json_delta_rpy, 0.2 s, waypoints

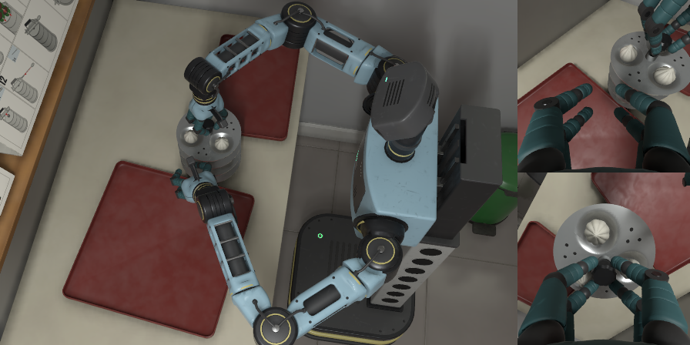R 519 -118 959, 0 0 -100, 73 68 -1, 15, tips 19 -15 131, 19 17 131, -19 15 131, -19 -15 131. L 539 35 951, 42 -61 -67, -82 -57 0, 28, tips 19 22 131, 19 -22 131, -19 -23 131, -19 23 131. Base. Camera 305 699 2390, 4 -44 -90, -99 -14 3

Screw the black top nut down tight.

{"right": {"position": {"x": -0.4, "y": -0.1, "z": -0.6}, "rotation": {"roll": 0.0, "pitch": 0.1, "yaw": -11.5}, "grip": 0.00, "thumb": {"thumb_x": 0.0, "thumb_y": 9.1, "thumb_z": -3.2}, "index": {"index_x": 0.0, "index_y": -11.1, "index_z": -4.2}, "middle": {"middle_x": 0.0, "middle_y": -12.6, "middle_z": -4.9}, "ring": {"ring_x": 0.0, "ring_y": 13.4, "ring_z": -4.9}}, "left": {"position": {"x": 0.4, "y": -0.4, "z": -0.2}, "thumb": {"thumb_x": 0.0, "thumb_y": -0.3, "thumb_z": -0.1}, "index": {"index_x": 0.0, "index_y": 0.2, "index_z": 0.3}, "middle": {"middle_x": 0.0, "middle_y": 0.4, "middle_z": -0.1}, "ring": {"ring_x": 0.0, "ring_y": 0.8, "ring_z": -0.2}}, "base": {"forward": 0.5, "left": 0.1, "turn_left": 0.0}}
